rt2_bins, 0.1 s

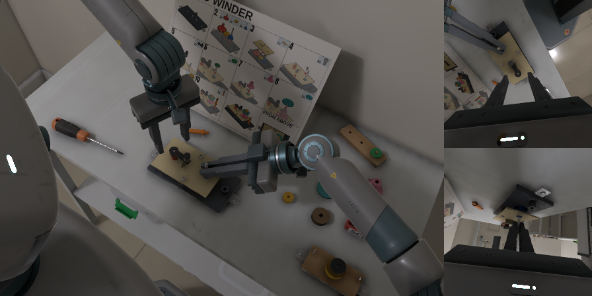R 434 45 66, -37 78 -50, -90 -43 0, 7. L 433 139 109, 1 0 -100, -91 41 -1, 54. Base. Camera 79 -203 850, 46 27 -85, 55 -84 3

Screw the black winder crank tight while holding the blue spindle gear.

0 128 128 128 128 128 128 255 128 128 121 128 128 128 147 128 128 128
